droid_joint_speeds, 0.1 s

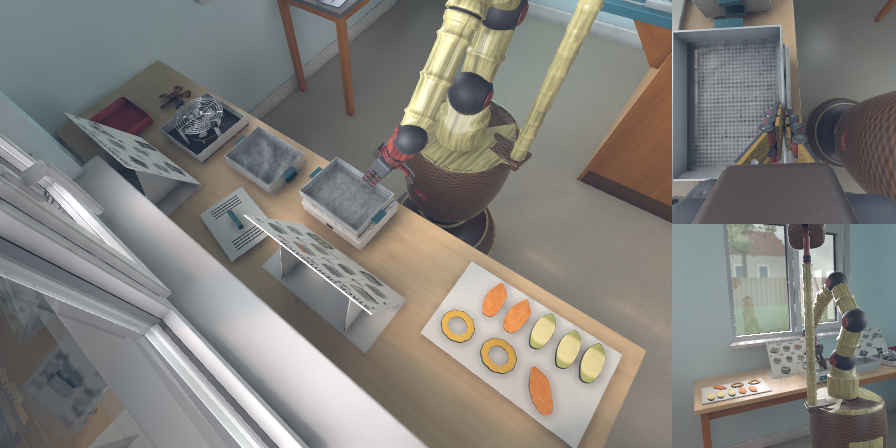R joints -11 -24 48 115 -37 47 121, 397 -50 847, 11 -43 -90, -99 -15 -5, 3. Torso joints 55. Base. Camera 851 485 1780, -25 -45 -86, -76 64 -11

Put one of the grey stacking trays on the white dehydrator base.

[-0.03, -0.01, 0.01, 0.02, 0.00, 0.00, 0.04, 1.00, 0.000, 0.000, 0.000, 0.00]
